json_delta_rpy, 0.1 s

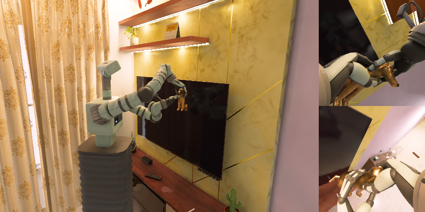R 514 -6 1482, 9 19 -98, 90 -44 0, 33, tips 13 19 104, 18 67 107, 4 63 105. L 514 -5 1479, 81 -44 39, -46 -89 -6, 36, tips 13 -17 105, 18 -63 106, 3 -68 105. Camera 497 -1324 1672, -10 98 -20, 100 10 1

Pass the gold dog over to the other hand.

{"right": {"grip": 0.22}, "left": {"grip": 0.22, "thumb": {"thumb_x": 1.4, "thumb_y": -8.2, "thumb_z": -4.6}, "index": {"index_x": -0.2, "index_y": 5.6, "index_z": -2.2}, "middle": {"middle_x": 0.0, "middle_y": 3.1, "middle_z": -0.8}}}
